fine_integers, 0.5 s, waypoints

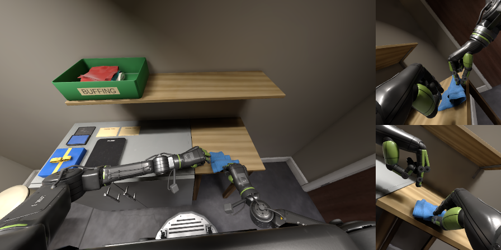R 333 -209 841, 56 14 -81, 82 0 57, 0, tips 15 39 125, 18 53 126, 6 45 63, -10 43 55, -22 42 50. L 358 -123 882, 15 -66 -73, -15 72 -68, 0, tips 21 -44 80, 17 -48 124, 6 -43 74, -10 -40 66, -22 -38 60. Base. Camera 100 -7 1441, 67 -5 -74, -8 -100 0
33300,-20902,84115,18768,19659,7395,0,1532,3885,12530,1827,5323,12625,644,4495,6272,-1010,4274,5546,-2199,4171,5049,35832,-12320,88182,-3072,28299,-11069,0,2085,-4397,8023,1725,-4773,12413,598,-4345,7414,-1013,-4031,6623,-2195,-3838,6017,0,0,0

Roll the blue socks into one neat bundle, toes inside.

34170,-20880,84835,21219,21485,4574,0,1652,5458,11975,1920,3836,12106,646,4471,6296,-1019,4277,5547,-2123,4086,5115,36044,-12331,88119,-3124,28300,-11094,0,2133,-4464,8078,1729,-4704,12405,590,-4365,7387,-1009,-4040,6647,-2185,-3840,6009,5,-17,-8
